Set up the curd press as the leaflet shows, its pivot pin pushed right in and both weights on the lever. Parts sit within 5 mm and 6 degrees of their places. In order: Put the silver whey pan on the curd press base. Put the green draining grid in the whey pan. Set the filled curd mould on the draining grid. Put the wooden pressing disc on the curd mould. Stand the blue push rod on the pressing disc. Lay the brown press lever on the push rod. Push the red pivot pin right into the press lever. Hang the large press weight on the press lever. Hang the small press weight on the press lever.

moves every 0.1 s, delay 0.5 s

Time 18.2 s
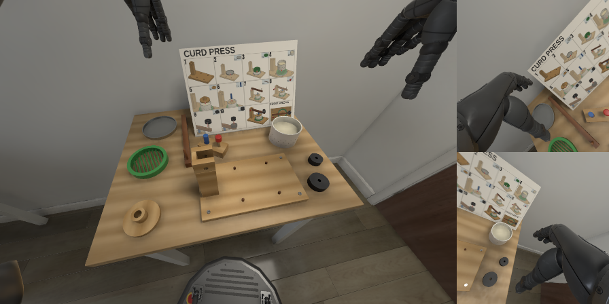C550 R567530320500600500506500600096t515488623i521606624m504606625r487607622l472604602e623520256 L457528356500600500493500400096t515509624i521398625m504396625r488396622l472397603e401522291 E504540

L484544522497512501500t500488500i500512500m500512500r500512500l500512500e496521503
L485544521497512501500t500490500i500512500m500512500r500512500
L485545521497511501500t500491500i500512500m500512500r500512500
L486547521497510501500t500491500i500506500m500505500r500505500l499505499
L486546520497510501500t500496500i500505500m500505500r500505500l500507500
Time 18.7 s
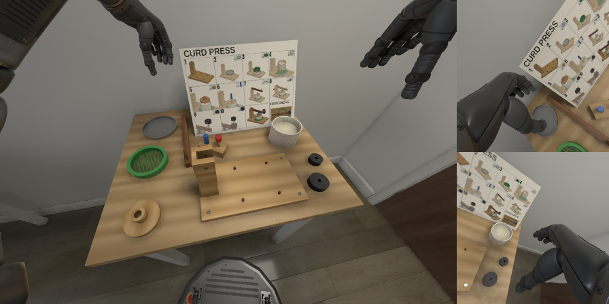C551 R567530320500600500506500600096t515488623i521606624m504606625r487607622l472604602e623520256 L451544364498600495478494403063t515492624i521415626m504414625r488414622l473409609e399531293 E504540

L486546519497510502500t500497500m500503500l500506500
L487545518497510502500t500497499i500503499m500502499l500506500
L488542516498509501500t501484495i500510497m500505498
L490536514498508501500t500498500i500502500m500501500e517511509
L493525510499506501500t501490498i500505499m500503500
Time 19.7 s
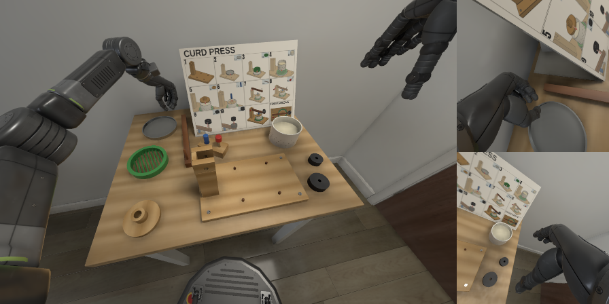C551 R567530320500600500506500600096t515488623i521606624m504606625r487607622l472604602e623520256 L436593385489598484444481420014t516466623i521439624m504436625r488434622l472432609e407552301 E504540

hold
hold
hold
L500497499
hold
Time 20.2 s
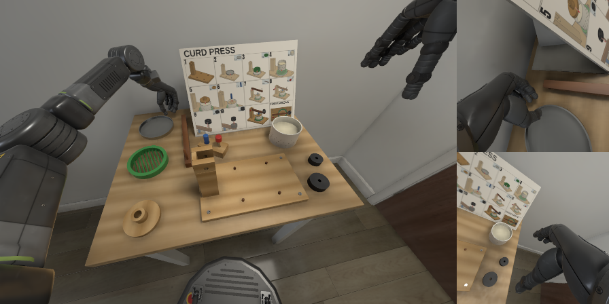C551 R567530320500600500506500600096t515488623i521606624m504606625r487607622l472604602e623520256 L435596387489598484442481421022t515472624i521435626m504435625r488434622l472432609e408553301 E504540

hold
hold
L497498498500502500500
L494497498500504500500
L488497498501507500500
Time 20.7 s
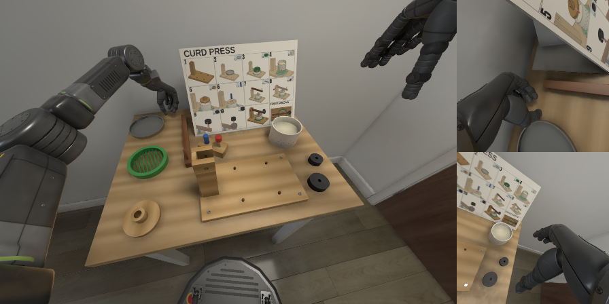C551 R567530320500600500506500600096t515488623i521606624m504606625r487607622l472604602e623520256 L435595387489598484442481421022t515472625i521435626m504435625r488434622l472432609e408553301 E504540

L483498498501509500500
L479500497500510500500
L481500497500511500500
L486500498500508500500
L492500498500505500500
L496500498
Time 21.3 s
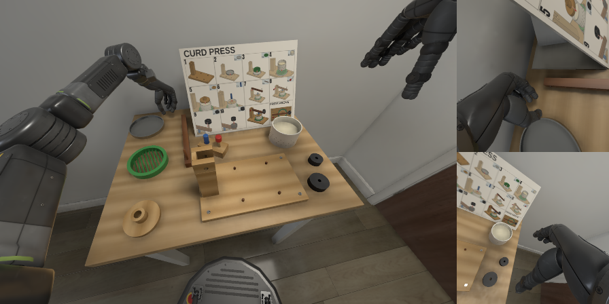C551 R567530320500600500506500600096t515488623i521606624m504606625r487607622l472604602e623520256 L432595386488598485438481424022t515472625i521435626m504435625r488434622l472432609e408553301 E504540

hold
hold
hold
L500502499
L500505499
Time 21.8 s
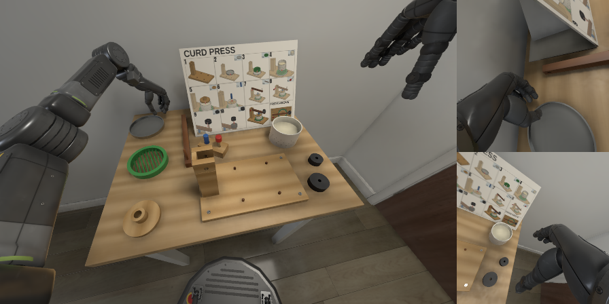C551 R567530320500600500506500600096t515488623i521606624m504606625r487607622l472604602e623520256 L424595386486598487427481435022t515472625i521435626m504435625r488434622l472432609e409552302 E504540

L500510499
L500514499t500496500i500504500m500502500r500503500l500503500
L500516499t500494500i500506500m500505500r500505500l500505500
L500514499t500494500i500506500r500505500l500505500
L500509499t500494500i500506500m500505500r500505500l500505500
L500504498t500495500i500506500m500505500r500505500l500505500
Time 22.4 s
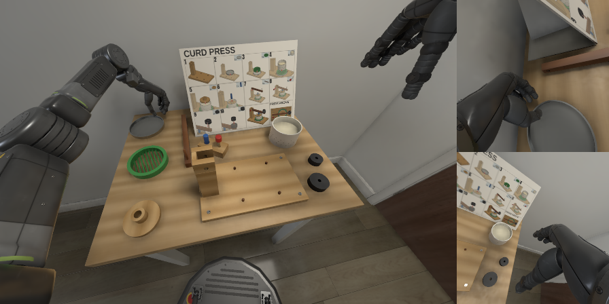C551 R567530320500600500506500600096t515488623i521606624m504606625r487607622l472604602e623520256 L424597386486598487427481435022t515472625i521435626m504435625r488434622l472432609e409554302 E504540

L500501498t500495500i500506500m500505500r500505500l500505500
Lt500495500i500506500m500505500r500505500l500505500
Lt500495500i500502500m500505500r500505500l501505500
Lt500495499i500501499m500505500r500505500l501505500
Lt501489496i499508497m500501499r500507500l500507500
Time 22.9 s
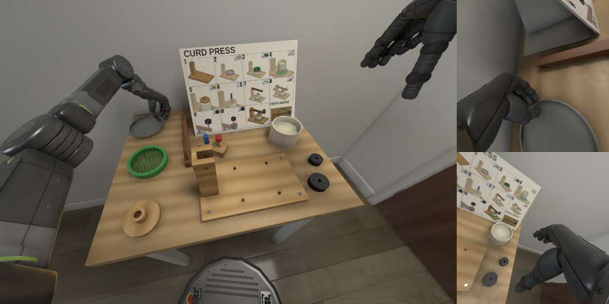C551 R567530320500600500506500600096t515488623i521606624m504606625r487607622l472604602e623520256 L424604386486598487427481435008t515465625i521442626m504440625r488440622l472438609e409557302 E504540

Lt504472487i499516493m500505496
Lt506458475i498524488m501509494
L499499498t507455471i497525486m501510494
L500496498t506455471i494526486m501510495
L504488497500499500500i496528485r502507496
